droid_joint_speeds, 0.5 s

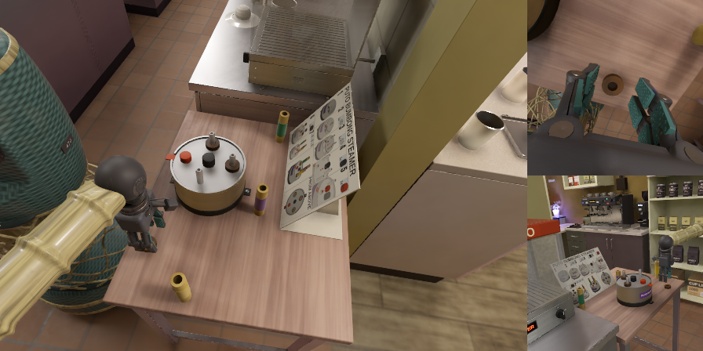R joints 123 67 68 138 103 87 72, 490 -260 70, 1 0 -100, -8 -100 0, 56. Torso joints 460. Camera 709 -580 756, 7 61 -79, 100 1 10

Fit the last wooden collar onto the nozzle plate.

[-0.10, 0.01, -0.02, 0.01, -0.10, -0.04, 0.03, 0.50, 0.000]
